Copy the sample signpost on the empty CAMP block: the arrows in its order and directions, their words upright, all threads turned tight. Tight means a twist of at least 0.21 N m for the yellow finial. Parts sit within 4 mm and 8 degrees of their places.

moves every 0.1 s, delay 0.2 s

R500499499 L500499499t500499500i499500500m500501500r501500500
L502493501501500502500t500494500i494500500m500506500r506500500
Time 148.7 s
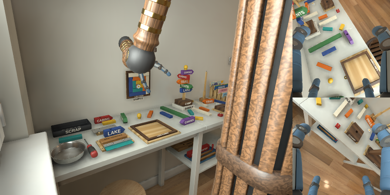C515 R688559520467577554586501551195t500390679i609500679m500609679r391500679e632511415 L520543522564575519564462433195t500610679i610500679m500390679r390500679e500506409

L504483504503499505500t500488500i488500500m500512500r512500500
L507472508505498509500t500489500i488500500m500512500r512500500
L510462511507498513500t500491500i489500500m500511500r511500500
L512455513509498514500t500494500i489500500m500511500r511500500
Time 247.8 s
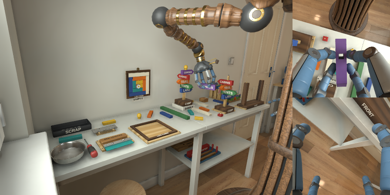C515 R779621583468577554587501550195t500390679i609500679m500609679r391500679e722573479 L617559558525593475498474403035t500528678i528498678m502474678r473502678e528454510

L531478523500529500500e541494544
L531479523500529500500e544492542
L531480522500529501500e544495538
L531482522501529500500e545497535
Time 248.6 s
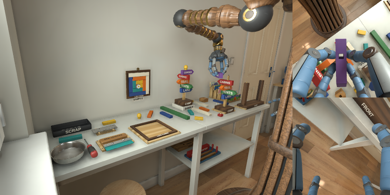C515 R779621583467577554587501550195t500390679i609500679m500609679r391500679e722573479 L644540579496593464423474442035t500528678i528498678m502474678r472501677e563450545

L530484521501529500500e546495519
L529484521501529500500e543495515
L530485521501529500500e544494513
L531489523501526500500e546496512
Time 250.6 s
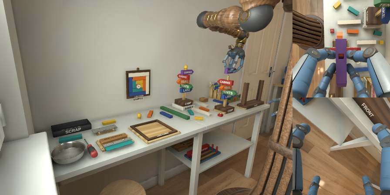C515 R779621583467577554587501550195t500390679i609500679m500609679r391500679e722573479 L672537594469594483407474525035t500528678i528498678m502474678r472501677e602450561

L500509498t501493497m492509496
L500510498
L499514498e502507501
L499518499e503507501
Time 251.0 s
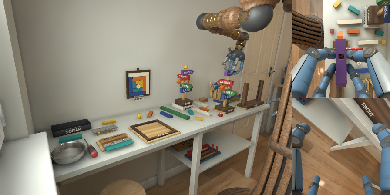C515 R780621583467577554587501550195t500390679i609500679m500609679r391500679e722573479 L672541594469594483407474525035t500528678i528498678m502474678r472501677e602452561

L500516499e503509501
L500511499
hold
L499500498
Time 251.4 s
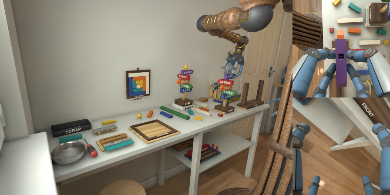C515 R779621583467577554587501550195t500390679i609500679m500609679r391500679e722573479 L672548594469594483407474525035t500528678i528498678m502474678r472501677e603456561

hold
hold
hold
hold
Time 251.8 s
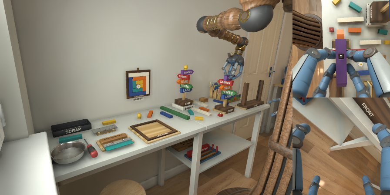C515 R779621583467577554587501550195t500390679i609500679m500609679r391500679e722573479 L672549594470594483407474525035t500528678i528498678m502474678r472501677e603457561

L499499498
L498499498
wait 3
Lt501496498i496504498m496505498r503496499
Lt500501500i499500500m500501500r501500500
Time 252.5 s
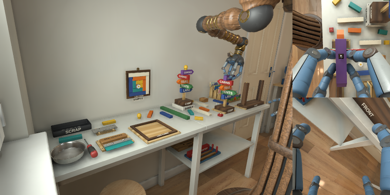C515 R779621583467577554587501550195t500390679i609500679m500609679r391500679e722573479 L672549594470594483407474525035t500528678i528498678m502474678r472501677e603457561

L499499498i501500500m500499500r499500500
Lt500502500i502501500m500498500r498499500
Lt500502500i502501500m499497500r497499500
Lt500503500i503501500m499497500r497499500
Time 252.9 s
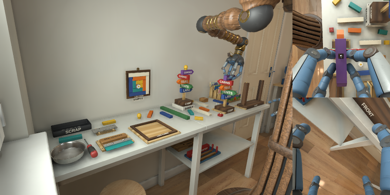C515 R780621583467577554587501550195t500390679i609500679m500609679r391500679e722573479 L672549594470594483407474525037t500529679i529497678m503473679r471502678e603456561

Lt500509500i510502500m498489500r490499500
Lt500509500i510502500m498489500r490499501
Lr493499501
hold
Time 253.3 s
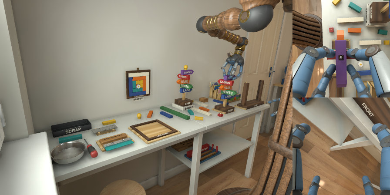C515 R779621583467577554587501550195t500390679i609500679m500609679r391500679e722573479 L672549594470594483407474525055t500538679i537499678m501464678r463501678e603456561

Lr499499500
hold
L502494500
L507484503r499500500
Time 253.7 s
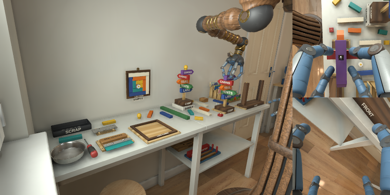C515 R779621583467577554587501550195t500390679i609500679m500609679r391500679e722573479 L672549594470594483407474525061t500540679i540500679m500460679r460500679e603456561

L503477500502500499500
L492475491505501496500e478481494
L476480481508502494500e454480487
L461491471510503493500e438485480
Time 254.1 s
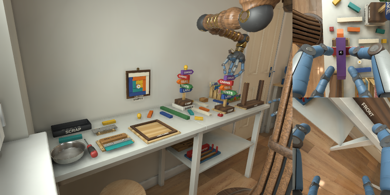C515 R780621583467577554587501550195t500390679i609500679m500609679r391500679e722573479 L673541594472595486406476525061t500540679i540500679m500459679r459500679e599451560

L452500466510503492500e431489473
L451503466510503492500e430492467
L452505469509503493500e434496463
L451508473506502494500e439500460
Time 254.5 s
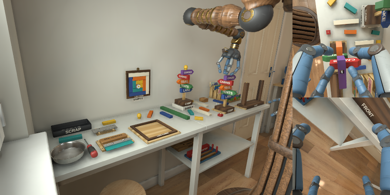C515 R779621583467577555586501550195t500390679i609500679m500609679r391500679e722573479 L654539581482598503405482526061t500540679i540500679m500459679r459500679e570445549

L450511476504502495500e442504457
L449513479503502496500e449506456
L448514482502502498500e452506454
L447515483501502498500e457507452
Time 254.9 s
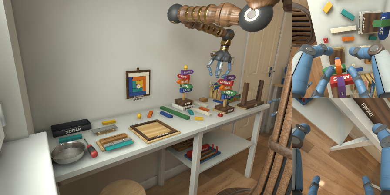C515 R780621583467577555587501550195t500390679i609500679m500609679r391500679e722573479 L633544571491599512405488528061t500540679i540500679m500459679r459500679e545446530

L448516485500502498500e461506451
L448517486500502499500e467506452
L449518487500502499500e470506451
L449518488500502499500e475505452
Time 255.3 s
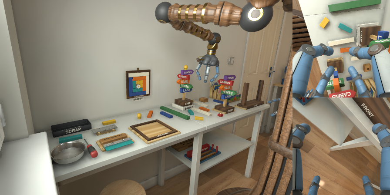C515 R779621583467577555586501550195t500390679i609500679m500609679r391500679e722573479 L612550566494599514405490531061t500540679i540500679m500459679r459500679e531448513

L449518489499502499500e479503455
L448518489499502500500
L448518490499502500500
L449519491498501500500
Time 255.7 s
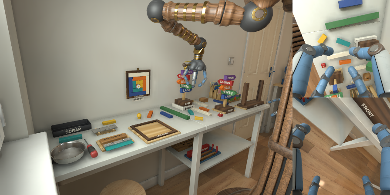C515 R779620583467577555587501550195t500390679i609500679m500609679r391500679e722573479 L590559561497599513406492534061t500540679i540500679m500459679r459500679e519450492

L450519491498501500500e492504469
L450519491498502500500e494501473
L450518492499502500500
L449518492498502500500
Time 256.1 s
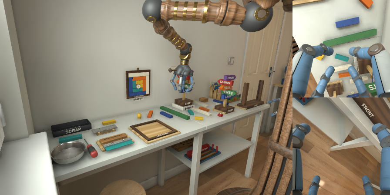C515 R779621583467577554586501550195t500390679i609500679m500609679r391500679e722573479 L564569556498599510407494538061t500540679i540500679m500459679r459500679e513452472

L449520491
L450520492498501500500e497508484
L450519492498502501500e499507491
L450518492498502501500e499509492
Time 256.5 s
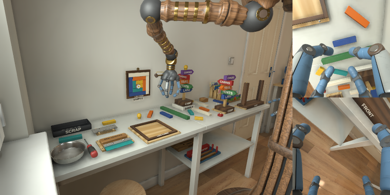C515 R779620583467577555587501550195t500390679i609500679m500609679r391500679e722572479 L541578553499600507408497540061t500540679i540500679m500459679r459500679e512456463

L450518492498502500500e499513492
Re501497500 L450518492498502500500e499514494
L451520492e499517497
L449518492498501501500
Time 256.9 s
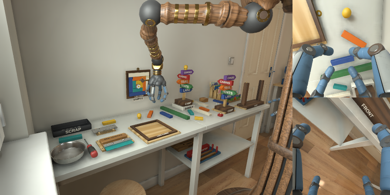C515 R779621583467577554587501550195t500390679i609500679m500609679r391500679e723574479 L518587549500600503410499543061t500540679i540500679m500459679r459500679e511461459

L453522492498502501500
L458525494499502501500
L469526495499501501500e502523509
L485523497e502518510
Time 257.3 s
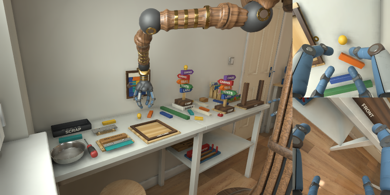C515 R779621583467577554587501550195t500390679i609500679m500609679r391500679e723573479 L497597546501600501411500546061t500540679i540500679m500459679r459500679e511471459

L496515499e502512505
L501505500e501505502
Le500501504
L502499500
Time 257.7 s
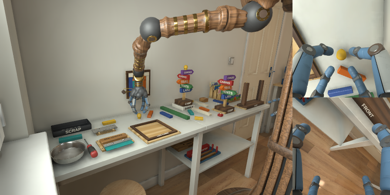C515 R779620583467577554587501550195t500390679i609500679m500609679r391500679e723573479 L492604546501600500411500546061t500540679i540500679m500459679r459500679e512476460

hold
L501499499500500500500
L501500499t500498500i498500500m500502500r502500500
L502506500t500496500i496500500m500505500r504500500
L502512500t500496500r504500500
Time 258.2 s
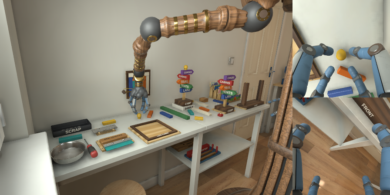C515 R779621583467577554587501550195t500390679i609500679m500609679r391500679e723573479 L492604546500600500411500546061t500540679i540500679m500459679r459500679e512476461

L502514500t500496500i496500500m500505500r504500500
L501513499t500499500i499500500m500501500r501500500
L501511499t500497499i495500498m500505498r505500498
L501508499t500499500i499500500m500501500r502500500
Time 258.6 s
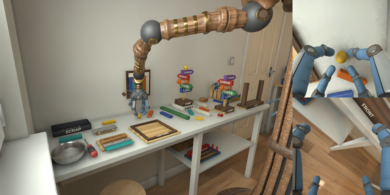C515 R779621583467577554587501550195t500390679i609500679m500609679r391500679e723573479 L493609546500600500411500546052t500536679i537500679m500464679r463500679e512479462

L502504499t500499500i498500500m500502500r502500500
Lt500496498i495500498m500505498r505500498
Lt500500501i500500501m500500501r500500501
Lt500499500i499500500m500502500r502500500
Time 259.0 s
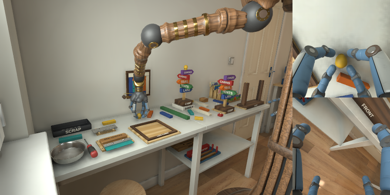C515 R779621583467577554587501550195t500390679i609500679m500609679r391500679e723573479 L493613546500600500411500546048t500534678i534500678m500467678r466500678e513483462

Lt500497499i496500498m500505498r505500498
Lt500501501i501500501m500498501r499500501
L502498500t500502501
Lm500495502r496500502
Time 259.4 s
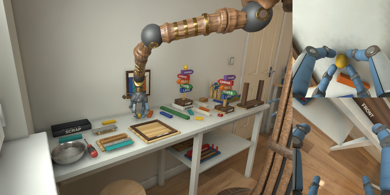C515 R779621583467577555587501550195t500390679i609500679m500609679r391500679e723573479 L493613546500600500411500546041t500531678i530500677m500471677r470500677e513483462

L502498500
L502499500
hold
hold
